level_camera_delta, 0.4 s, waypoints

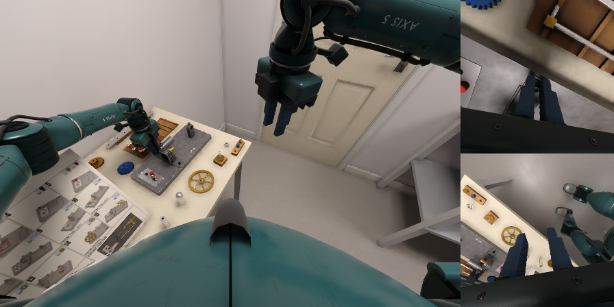R 94 249 288, 0 100 -1, 47 -1 -88, 28. L -309 551 478, 8 100 -2, 23 0 97, 8. Base. Head 0 50. Camera 592, 0 77 64, 100 0 0

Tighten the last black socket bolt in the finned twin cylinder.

R500500499500500500500 L502500500500536500492 B500500500
